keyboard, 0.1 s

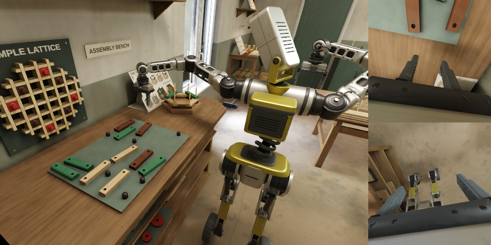R 712 337 1079, 0 100 0, 89 0 -46, 110. L -228 496 1112, 0 100 0, -87 0 49, 48. Base. Camera 632, 2 49 87, 100 -3 0

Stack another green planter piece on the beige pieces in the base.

L> a12 f7 s22
